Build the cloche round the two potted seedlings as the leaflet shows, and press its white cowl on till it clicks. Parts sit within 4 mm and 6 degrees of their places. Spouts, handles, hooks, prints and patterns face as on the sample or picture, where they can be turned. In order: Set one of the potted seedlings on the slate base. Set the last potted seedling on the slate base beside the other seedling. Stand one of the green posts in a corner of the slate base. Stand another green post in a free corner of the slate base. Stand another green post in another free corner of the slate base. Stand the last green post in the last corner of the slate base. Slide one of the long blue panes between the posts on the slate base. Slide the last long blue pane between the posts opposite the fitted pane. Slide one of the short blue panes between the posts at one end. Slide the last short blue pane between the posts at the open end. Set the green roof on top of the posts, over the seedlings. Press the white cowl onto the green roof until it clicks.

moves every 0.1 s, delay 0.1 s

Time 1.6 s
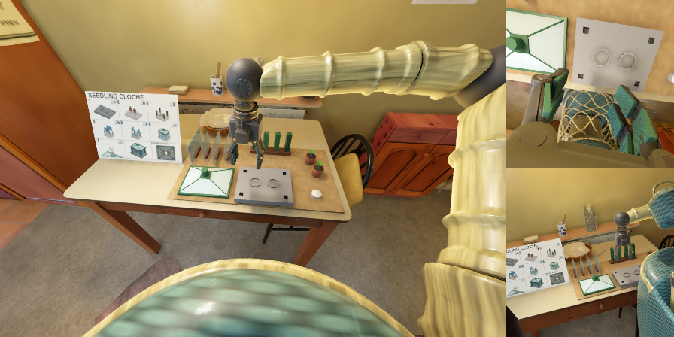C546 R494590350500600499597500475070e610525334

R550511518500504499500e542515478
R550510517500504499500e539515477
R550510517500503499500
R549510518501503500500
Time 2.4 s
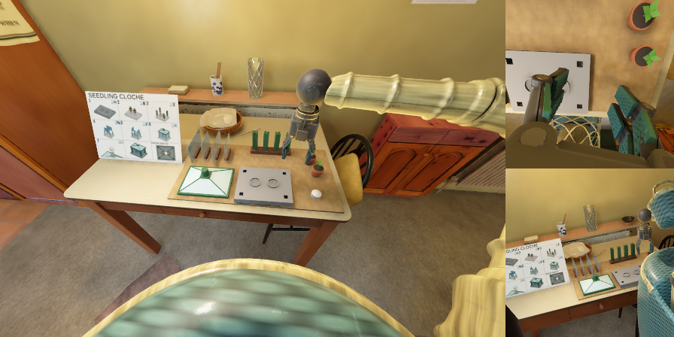C546 R538599365500600499594500466069e643539313

R549510517500503499500
R549510517501503499500
R542509515501503500500
R533508512500502500500
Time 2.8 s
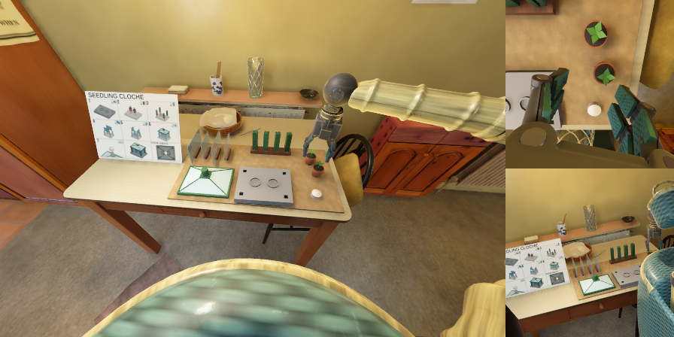C546 R559604372500600500592500461070e654545302

R520510507500501499500
R507512504
R501510501
hold
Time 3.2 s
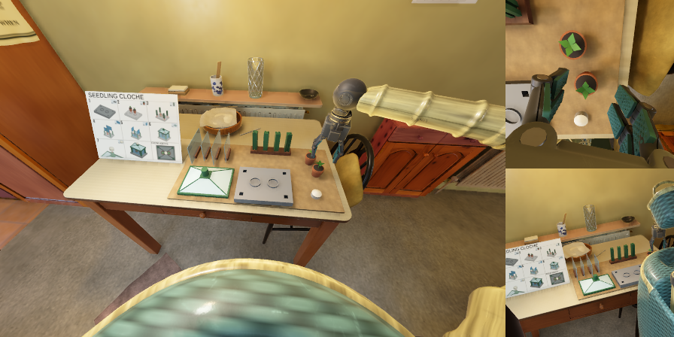C546 R567608375500600499592500460070e658548298

hold
hold
hold
hold
R497504497500501500500
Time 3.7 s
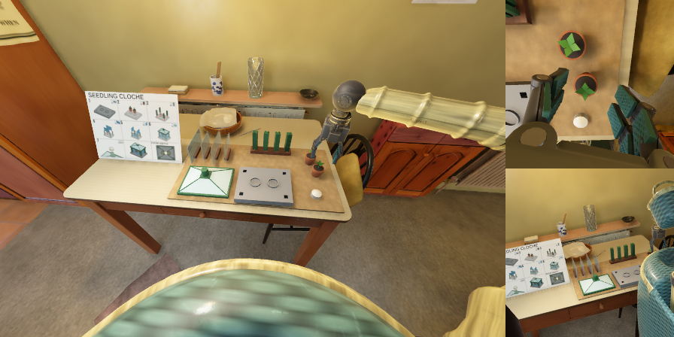C546 R567609375500600500592500460070e658548298

R495510495
R494517495
R495522496e501512503
R497525497
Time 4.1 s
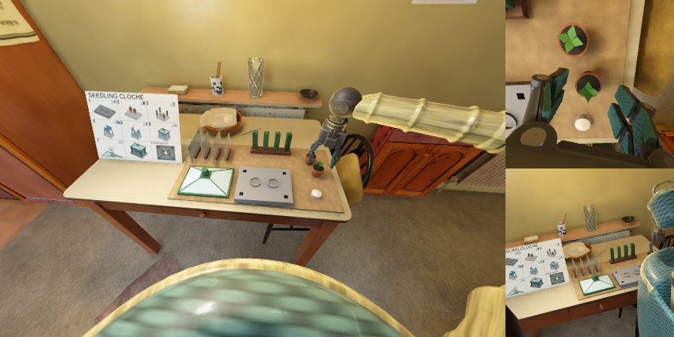C546 R565614373500600500591500459069e658550298

R499526499
R500522500
R499515500
R499508500
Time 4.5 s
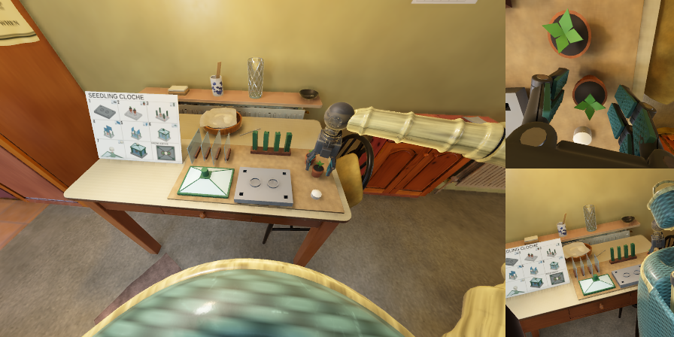C546 R564625372500600499591500459070e658555299

hold
hold
R500499500500500500473
hold
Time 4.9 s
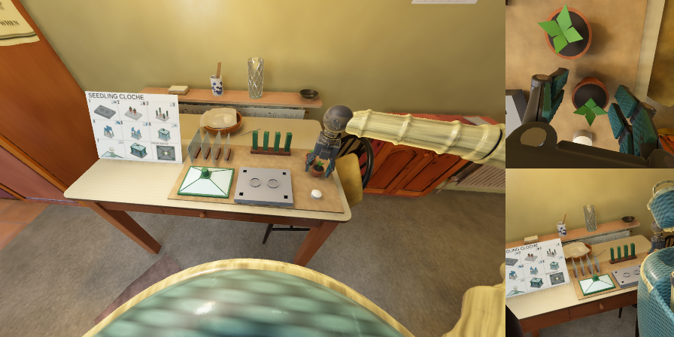C546 R564626372500600500591500459070e658555300

hold
hold
R500500500500500500496
hold
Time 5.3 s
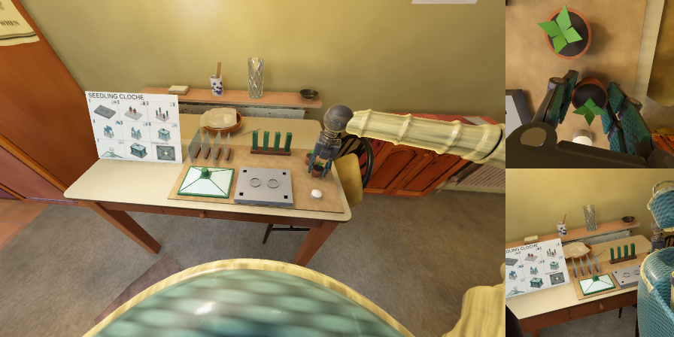C546 R564626372500600500591500459045e658555300

hold
R499492500
R498485499500501500500
R491481497500506500500
R482481495500511500500
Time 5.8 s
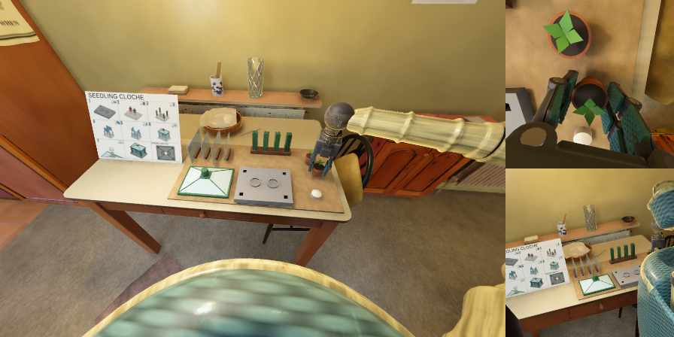C546 R564623372500600500591500459045e658554299

R468485493500520500500
R456491490500527500500e480491525
R449494488500532500500
R448494488500534501500
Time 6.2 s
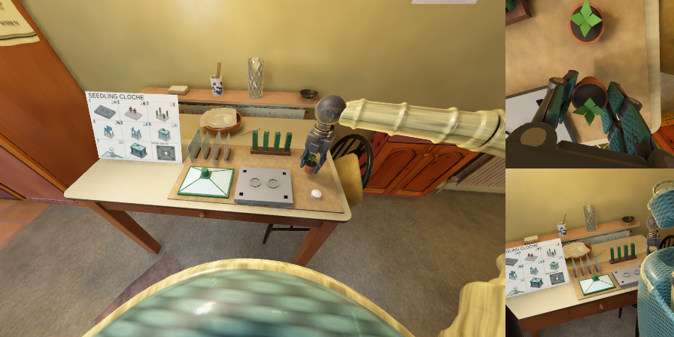C546 R552617369500600500576500435045e652549306

R448493488500534501500
R447493487500534501500
R447494487500534500500e464485530
R448494488500534500500
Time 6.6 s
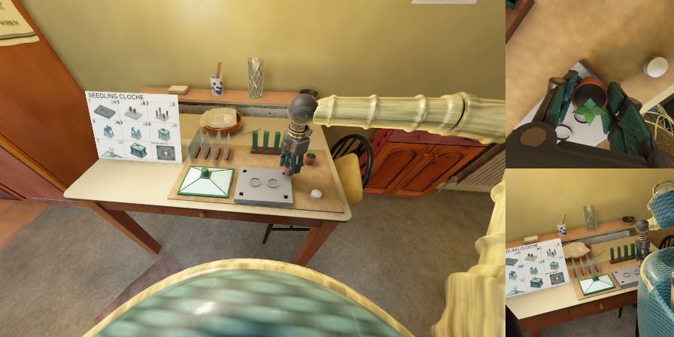C546 R529614364500600500534500406045e638542319

R448494488500534501500
R450494488500533501500
R459496490500527501500
R469499493500520501500
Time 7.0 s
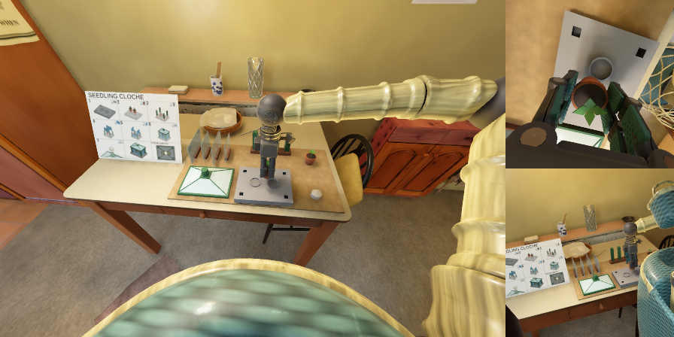C546 R507612359501600500485500401045e621534331

R483505496499512501500e486501509
R494510498e495508506
R500508500
hold
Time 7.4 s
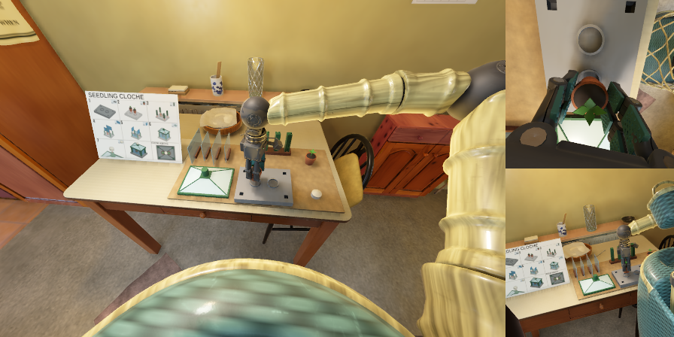C546 R498614357500600499465499406045e613533336

hold
hold
R500503500
R500507500
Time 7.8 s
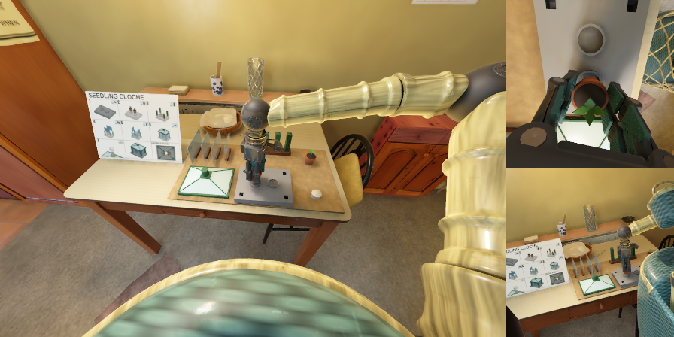C546 R498614357500600499466499406045e613534336

R499510500
R499511500
R500509500
R500506500
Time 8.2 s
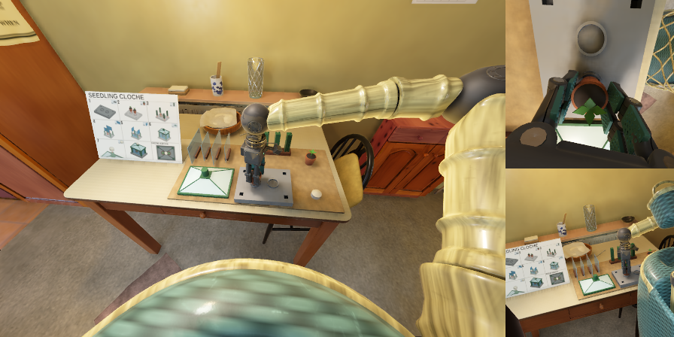C546 R498618357500600499466499406045e613535337

R500503500
hold
hold
R500501500500500500515
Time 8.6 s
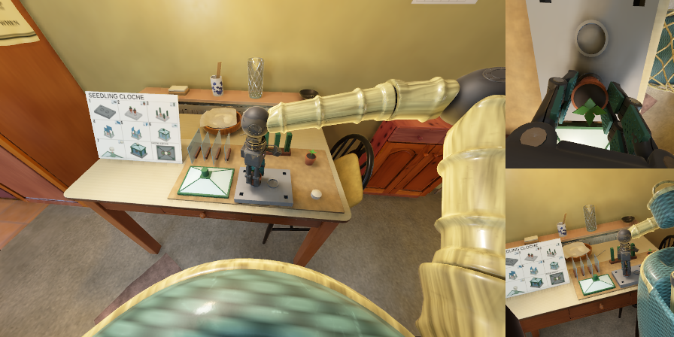C546 R498620357500600499466499406045e613536337

hold
hold
hold
hold
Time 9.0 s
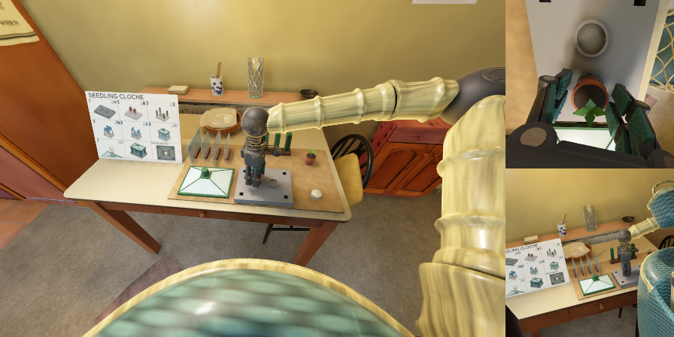C546 R498620357500600499466499406060e613536337

hold
R500493500
R500484500
R502472500
R505465502500500500510e508486490
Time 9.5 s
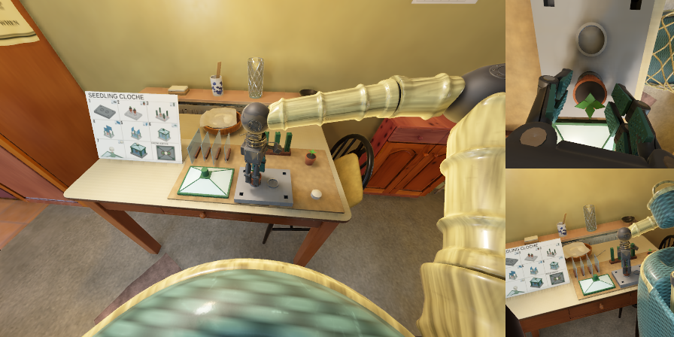C546 R498616357500600499466499406060e613534336

R514468508500499500500e514490487
R525478514500497500500e520497485
R536488520500496500500e527504483
R543497524500495500500e531510482
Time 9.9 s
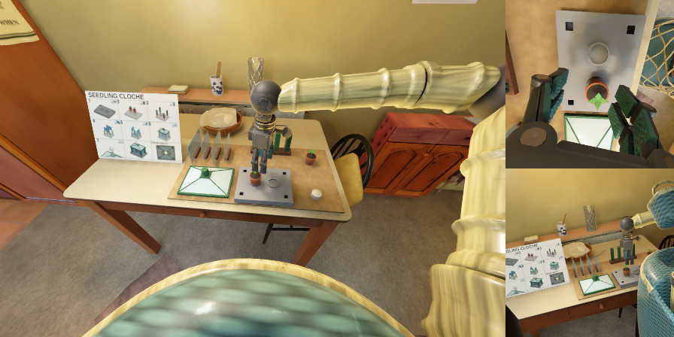C546 R506603362500600499468499405070e619530331

R546502526500495499500e532512481
R547503526500495499500
R547503525500495499500
R547502525500495500500
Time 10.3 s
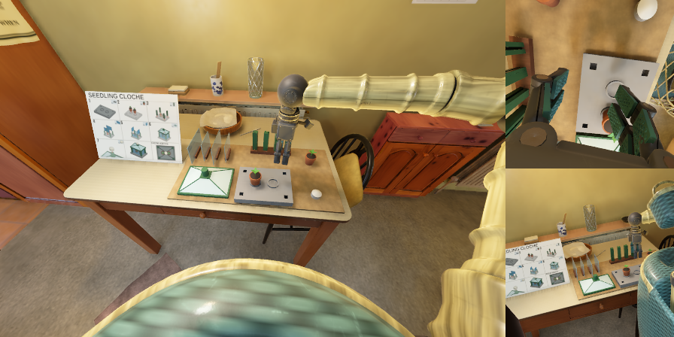C546 R527604373500600499476499403070e632535322

R546503525500495500500
R546503526501495499500e520512484
R545502525501495499500e518512485
R542502524500495499500
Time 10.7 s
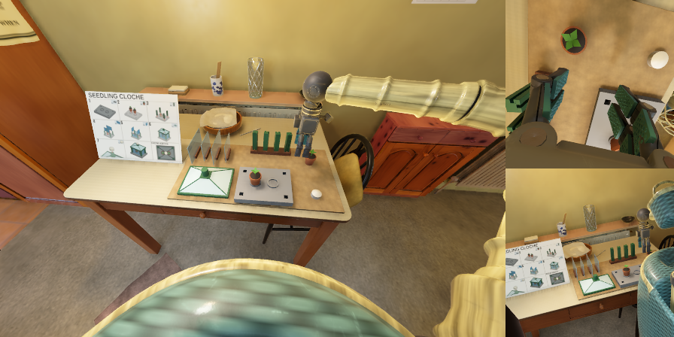C546 R547605383500600499483499401070e642540314

R535502519500496499500
R525504514501497500500
R513508508
R505511503
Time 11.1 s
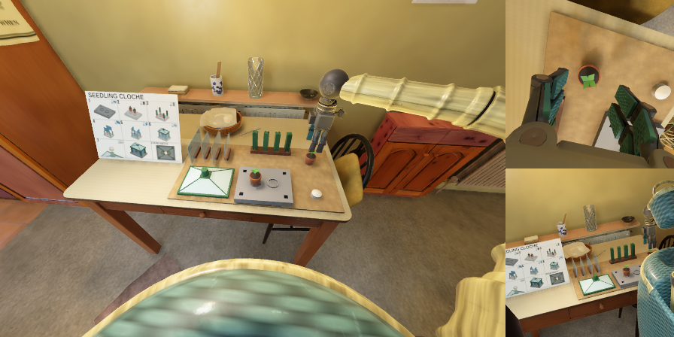C546 R561607391499600499489499401070e648543310

R500508500500500499500
hold
hold
hold
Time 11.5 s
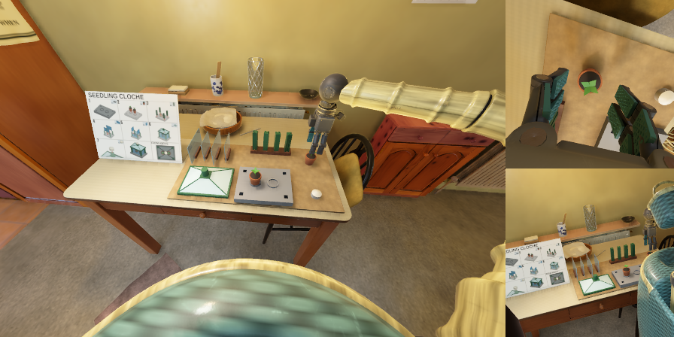C546 R561610391500600499489499401070e648544310

R500500500
hold
R499503500
R499508500500502500500
R499514500500503500500
R500519500
